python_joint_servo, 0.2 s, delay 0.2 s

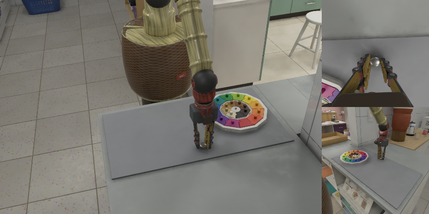R joints 22 41 27 71 0 41 0, 658 -258 32, 0 0 -100, -38 -92 0, 26. Torso joints 316. Base. Camera 1355 -893 922, -67 44 -60, 58 81 -6
arm.servo_j([0.392, 0.723, 0.468, 1.238, 0.003, 0.708, -0.003])
arm.gripper.move(0.026)
torso.move(0.316)
base.move(0.000, 0.000, 0.000)

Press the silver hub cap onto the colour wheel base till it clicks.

arm.servo_j([0.388, 0.670, 0.465, 1.269, -0.001, 0.726, 0.012])
arm.gripper.move(0.016)
